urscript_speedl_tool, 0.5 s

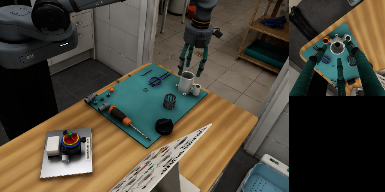R 232 558 825, 0 100 1, 85 0 -53, 70. Base. Camera 672, 5 65 75, 100 -8 0

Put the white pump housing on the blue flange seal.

speedl(in_tool([-0.004, 0.004, 0.054, 0.00, 0.00, 0.00]), a=5)
rq_move(116)
set_base([0.000, 0.000, 0.000])
